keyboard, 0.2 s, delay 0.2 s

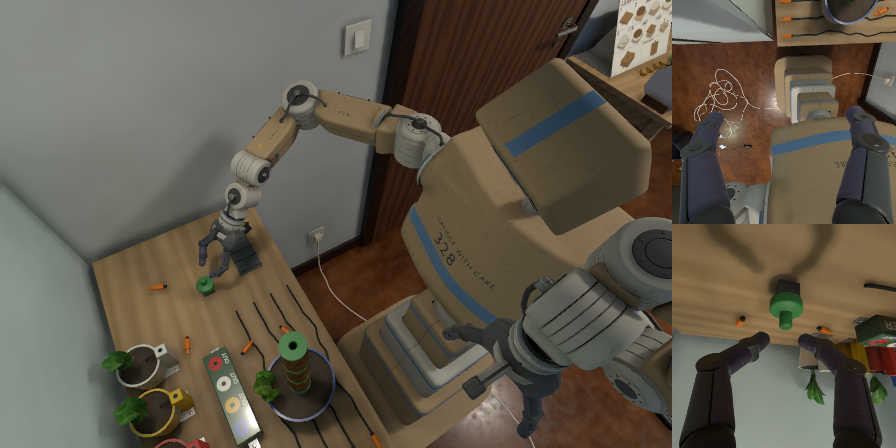R -309 904 476, -46 77 -45, 69 0 -72, 30, tips 0 -23 146, 0 23 147. L 229 546 120, 0 100 0, -52 0 85, 126, tips 0 75 146, 0 -74 147. Base. Camera 1003, 3 82 57, 100 -4 0

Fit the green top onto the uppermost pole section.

R> a4 f9 s6
